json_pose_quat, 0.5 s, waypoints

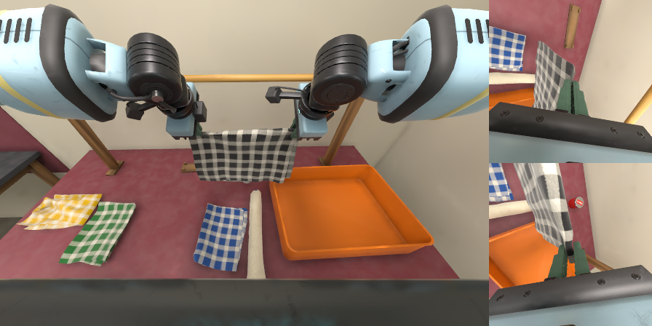R 493 -139 1179, 54 0 -84, 84 1 54, 13. L 494 129 1181, 54 -1 -84, 84 0 54, 2. Base. Head 0 45. Camera 115 0 1430, 71 0 -70, 0 -100 0
{"right": {"position": [0.493, -0.139, 1.179], "rotation": [0.199, 0.674, 0.684, 0.199], "gripper": 0.013}, "left": {"position": [0.494, 0.129, 1.181], "rotation": [0.203, 0.681, 0.676, 0.195], "gripper": 0.002}, "base": [0.000, 0.000, 0.000], "head": [0.001, 0.782]}

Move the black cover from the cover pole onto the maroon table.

{"right": {"position": [0.493, -0.138, 1.179], "gripper": 0.008}, "left": {"gripper": 0.004}, "base": [-0.002, 0.086, 0.002]}
